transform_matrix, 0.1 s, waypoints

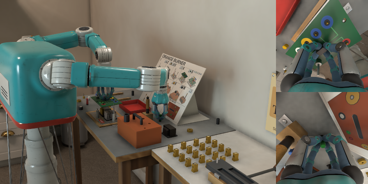R 544 -188 25, 0 0 -100, 9 -100 0, 5, tips 0 -8 122, 10 0 123, 0 11 123, -9 0 122. L 339 -13 108, 2 -1 -100, -10 -100 0, 17, tips 0 13 122, 10 0 123, 0 -18 122, -11 0 123. Base. Camera -359 -1467 638, 50 82 -30, 86 -52 0
right matrix: 0.996 0.087 0.004 0.544 0.087 -0.996 0.004 -0.188 0.004 -0.004 -1.000 0.025; gripper: 0.005; thumb: 0.000 -0.008 0.122; index: 0.010 0.000 0.123; middle: 0.000 0.011 0.123; ring: -0.009 0.000 0.122
left matrix: 0.995 -0.099 0.016 0.339 -0.099 -0.995 -0.006 -0.013 0.017 0.005 -1.000 0.108; gripper: 0.017; thumb: 0.000 0.013 0.122; index: 0.010 0.000 0.123; middle: 0.000 -0.018 0.122; ring: -0.011 0.000 0.123
base: 0.000 0.000 0.000

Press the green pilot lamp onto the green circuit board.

right matrix: 0.996 0.087 0.004 0.544 0.087 -0.996 0.005 -0.188 0.004 -0.004 -1.000 0.025; gripper: 0.000; thumb: 0.000 0.016 0.103; index: -0.025 0.000 0.092; middle: 0.000 -0.024 0.092; ring: 0.024 0.000 0.093
left matrix: 0.995 -0.097 0.002 0.339 -0.097 -0.995 -0.005 -0.013 0.002 0.004 -1.000 0.109; gripper: 0.002; thumb: -0.001 -0.013 0.103; index: -0.025 -0.002 0.093; middle: -0.001 0.018 0.094; ring: 0.020 -0.002 0.099
base: 0.000 0.000 0.001
